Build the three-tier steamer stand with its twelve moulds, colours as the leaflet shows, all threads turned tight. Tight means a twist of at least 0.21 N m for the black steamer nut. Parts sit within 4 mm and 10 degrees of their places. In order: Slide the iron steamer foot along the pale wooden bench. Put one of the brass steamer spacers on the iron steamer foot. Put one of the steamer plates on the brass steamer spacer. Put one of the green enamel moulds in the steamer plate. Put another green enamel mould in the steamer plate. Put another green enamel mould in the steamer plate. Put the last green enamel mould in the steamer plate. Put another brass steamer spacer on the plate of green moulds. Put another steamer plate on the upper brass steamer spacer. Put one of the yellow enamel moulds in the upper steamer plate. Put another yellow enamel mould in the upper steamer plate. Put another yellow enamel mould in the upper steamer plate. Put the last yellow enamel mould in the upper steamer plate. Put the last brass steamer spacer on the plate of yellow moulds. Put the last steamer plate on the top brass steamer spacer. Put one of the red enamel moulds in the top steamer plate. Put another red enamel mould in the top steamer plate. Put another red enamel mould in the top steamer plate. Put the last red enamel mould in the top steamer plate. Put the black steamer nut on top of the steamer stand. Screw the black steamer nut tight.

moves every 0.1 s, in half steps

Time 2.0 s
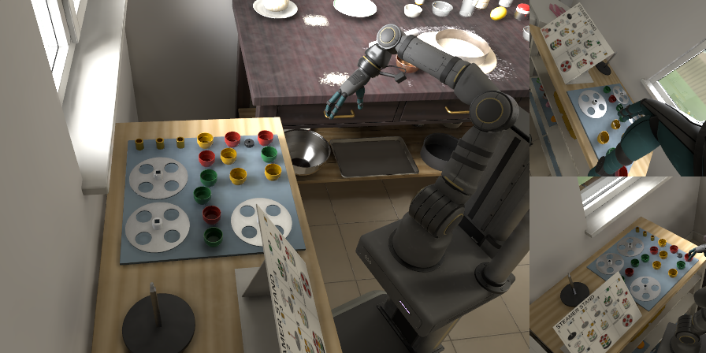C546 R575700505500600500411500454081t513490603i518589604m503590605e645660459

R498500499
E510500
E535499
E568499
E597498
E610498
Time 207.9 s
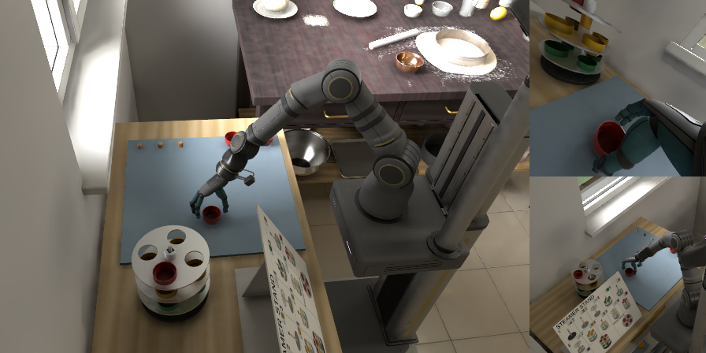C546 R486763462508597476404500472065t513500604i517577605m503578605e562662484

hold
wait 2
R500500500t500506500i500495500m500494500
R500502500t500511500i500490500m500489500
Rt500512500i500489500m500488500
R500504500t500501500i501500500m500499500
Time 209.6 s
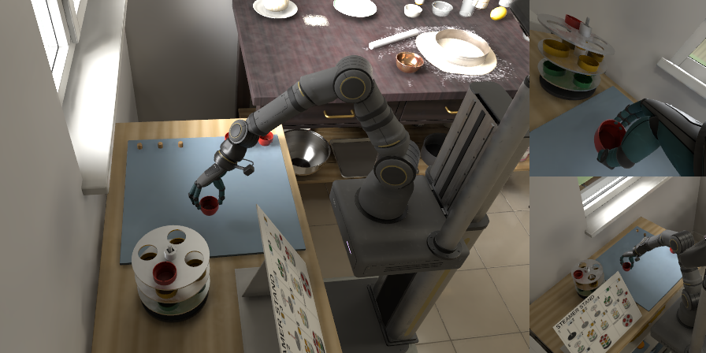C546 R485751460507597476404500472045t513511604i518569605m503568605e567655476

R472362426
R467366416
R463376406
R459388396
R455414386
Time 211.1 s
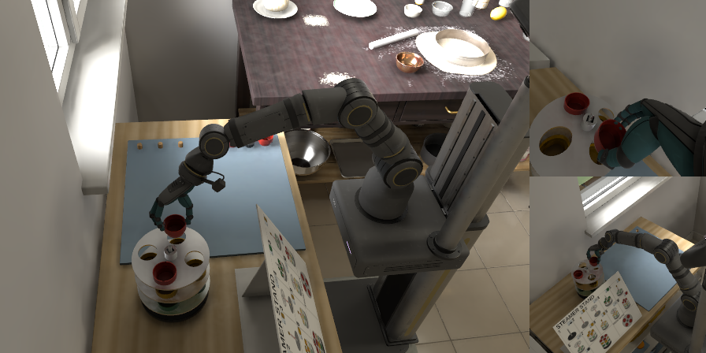C546 R469720418508597476404501472045t513511604i518569605m503568605e564658456

hold
R500512504500500502500
R502524506
R502532506
R502534504
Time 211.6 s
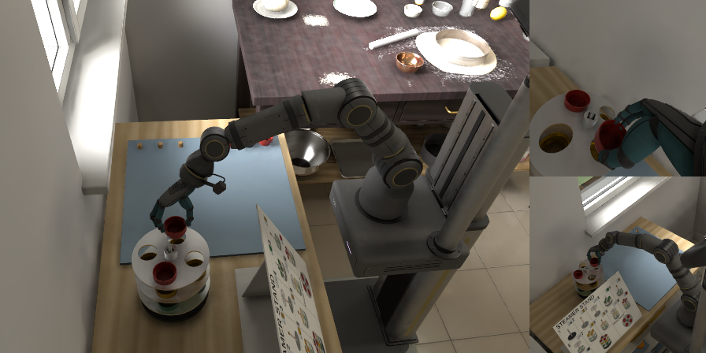C546 R469722418507597476404500472045t512511604i518568605m503568605e564658457

R502532504
R500532502t502514498
R500528502
R500524502
hold
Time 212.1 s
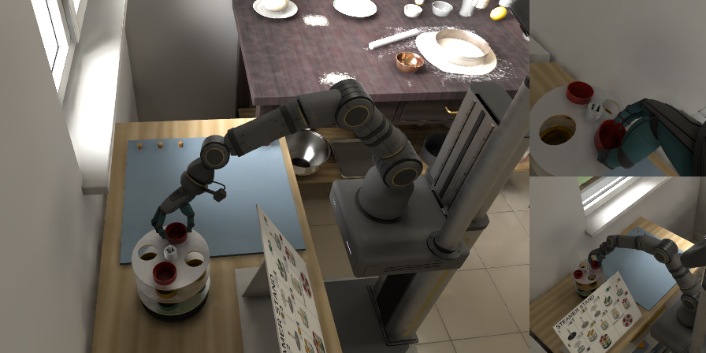C546 R469729419507597476404500472045t512511604i518568605m503568605e562659457

R502508502
hold
hold
hold
R500500500t500510499i500493500m501496500
Rt500503500i500498500m500499500
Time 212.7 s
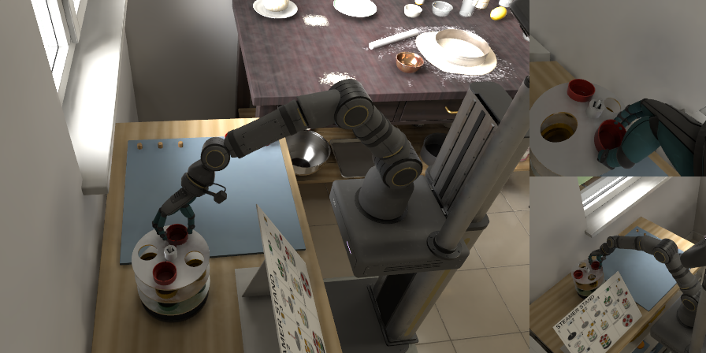C546 R469730419507597476404500472045t513511604i518569605m503568605e562659457

Rt500499500i500501500m500501500
R500492502t500499500i500501500m500501500
R500474508t500498500i500502500m500502500
R504456518t500498500i500502500m500503500
R516448548500498502500t500494500i500505500m500506500
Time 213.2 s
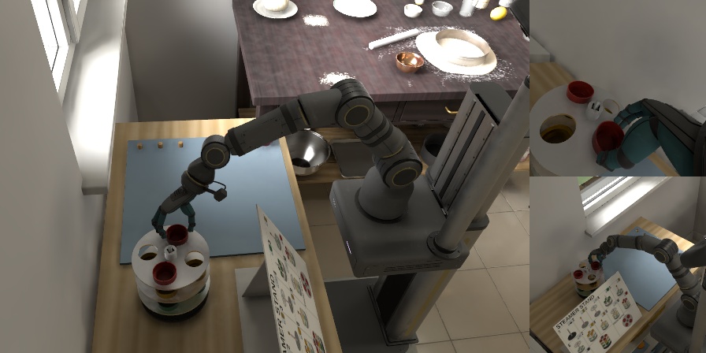C546 R469728419507597476404500472051t512508604i518571605m503571605e563658457

R531452580502494502500t500493500i500507500m500507500
R545466610502488502500
R551480628504484502500
R555492636504480502500
R557502638504478502500
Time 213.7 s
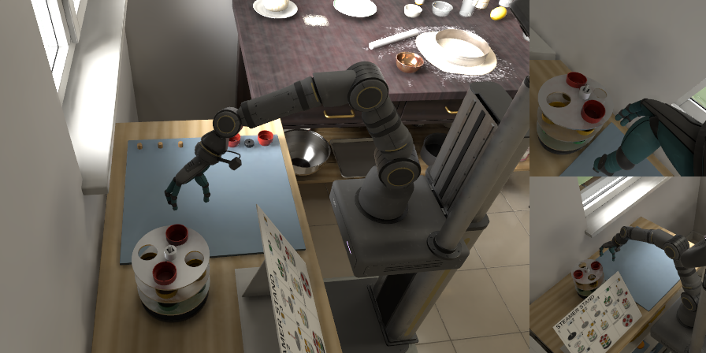C546 R477721438507597478406499465064t512501604i518578605m503578605e571652466

R557510640504476502500
R557516640504474502500
R557522638504474502500
R557526636504472502500
R557530636504472502500
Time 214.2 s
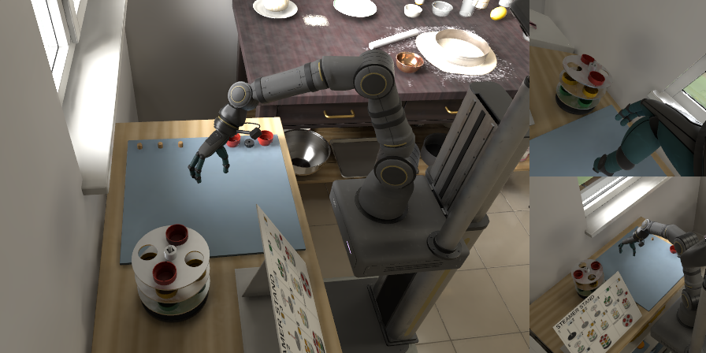C546 R488724464508598482413498451064t512501604i518578605m503578605e577650475

R555534636506470502500
R555534638506470502500e488516540
R555534638506470502500
R557534636504470502500
R557534636504470502500
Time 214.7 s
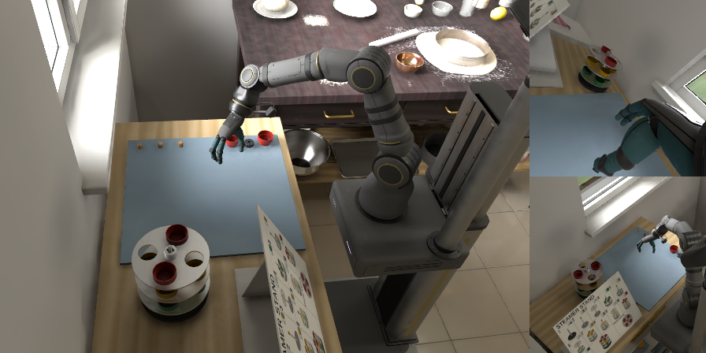C546 R498730487509599487423498436064t512501604i518578605m503578605e575652483

R557536636504470504500
R555536636506470504500
R555536636506472504500
R555534636506474502500
R557534636504476502500
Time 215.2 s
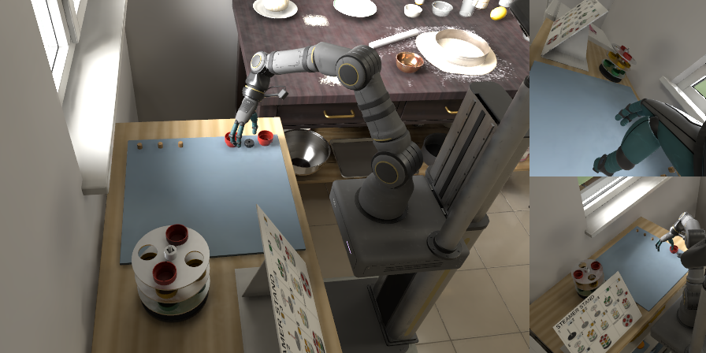C546 R508737513509599491437499422064t512501604i518578605m503578605e572659495

R557534634504478502500
R555536628504480502500
R551536620504482502500
R545538604504486502500
R537542588502490500500
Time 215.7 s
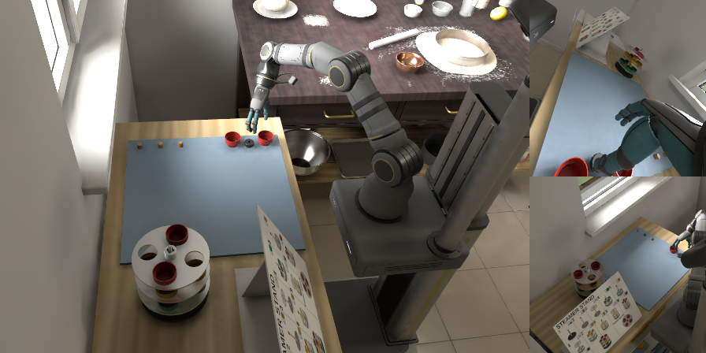C546 R520744540508600495449500414064t512501604i518578605m503578605e571671508

R526548562502494500500
R516548540
R508536520
hold
hold
